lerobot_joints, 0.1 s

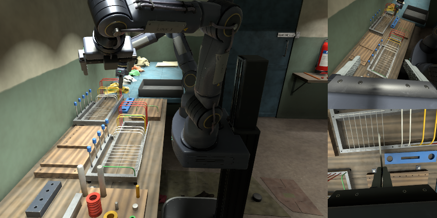R joints 26 25 19 89 -30 59 3, 507 -343 1041, 13 2 -99, 0 -100 -2, 3. L joints 26 -1 -10 76 33 104 -99, 364 349 1308, 28 -71 -64, -93 -37 0, 110. Torso joints 568. Base. Camera 180 951 1445, 4 -92 -39, -100 -4 0
{"right_j1.pos": 26.1, "right_j2.pos": 25.1, "right_j3.pos": 19.5, "right_j4.pos": 89.4, "right_j5.pos": -29.9, "right_j6.pos": 59.1, "right_j7.pos": 3.3, "right_grip.pos": 2, "left_j1.pos": 25.8, "left_j2.pos": -1.1, "left_j3.pos": -9.9, "left_j4.pos": 76.4, "left_j5.pos": 33.0, "left_j6.pos": 104.3, "left_j7.pos": -98.7, "left_grip.pos": 100, "t1.pos": 568.5, "forward.pos": 0.0, "left.pos": 0.0, "turn_left.pos": 0.0}

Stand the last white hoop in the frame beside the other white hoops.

{"right_j1.pos": 24.6, "right_j2.pos": 33.3, "right_j3.pos": 18.1, "right_j4.pos": 77.2, "right_j5.pos": -31.6, "right_j6.pos": 62.2, "right_j7.pos": 0.9, "right_grip.pos": 0, "left_j1.pos": 25.9, "left_j2.pos": -1.1, "left_j3.pos": -9.9, "left_j4.pos": 76.4, "left_j5.pos": 33.0, "left_j6.pos": 104.4, "left_j7.pos": -98.7, "left_grip.pos": 100, "t1.pos": 568.4, "forward.pos": 0.1, "left.pos": 0.0, "turn_left.pos": 0.0}
